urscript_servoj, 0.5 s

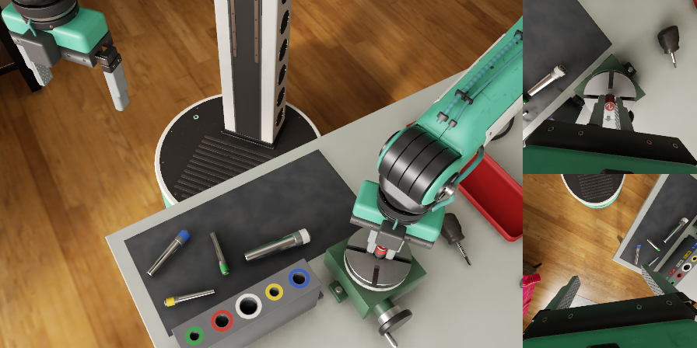R joints 106 11 -89 84 -75 95 -106, 576 44 292, 0 0 -100, 0 100 0, 110. L joints 111 71 -123 99 95 -76 26, 548 485 99, 0 0 -100, 0 100 0, 18. Torso joints 648. Camera 937 444 785, -53 -21 -82, -37 93 0
servoj([1.8479, 0.1918, -1.5604, 1.4700, -1.3082, 1.6593, -1.8500]) # right
rq_move(0) # right
servoj([1.9346, 1.2354, -2.1460, 1.7306, 1.6529, -1.3233, 0.4514]) # left
rq_move(214) # left
set_torso([0.648])

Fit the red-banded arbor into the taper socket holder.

servoj([1.9643, 1.2445, -2.1233, 1.7361, 1.6640, -1.3728, 0.4491]) # left
rq_move(255) # left
